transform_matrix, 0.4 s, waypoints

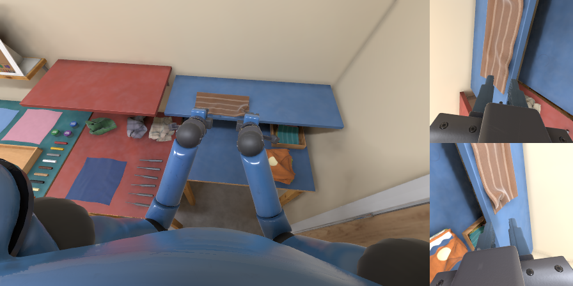R 566 -79 1186, 85 -6 -53, 53 -4 85, 26. L 566 99 1186, 83 -6 -56, -56 1 -83, 26. Base. Camera 97 7 1755, 51 6 -86, 11 -99 0
right matrix: 0.072 0.526 0.847 0.566 0.997 -0.043 -0.059 -0.079 0.005 0.849 -0.528 1.186; gripper: 0.026
left matrix: -0.056 -0.561 0.826 0.566 -0.998 0.008 -0.062 0.099 0.028 -0.828 -0.560 1.186; gripper: 0.026
base: 0.000 0.000 0.000

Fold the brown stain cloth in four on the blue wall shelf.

right matrix: -0.054 0.443 0.895 0.550 0.999 0.029 0.046 -0.074 -0.006 0.896 -0.444 1.164
left matrix: -0.047 -0.700 0.712 0.585 -0.972 -0.132 -0.194 0.090 0.230 -0.701 -0.675 1.196; gripper: 0.032
